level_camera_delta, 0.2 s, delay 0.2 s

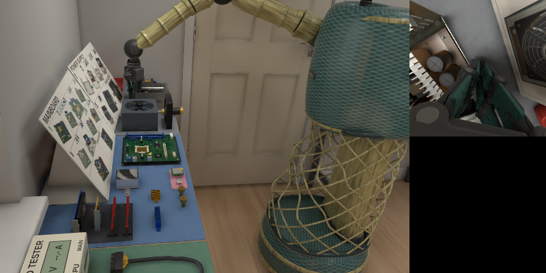R -297 609 1582, 1 100 0, -83 1 56, 8. Base. Camera 638, 3 45 89, 100 -7 0

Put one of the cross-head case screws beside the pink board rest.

R502498499500488500492 B500500500
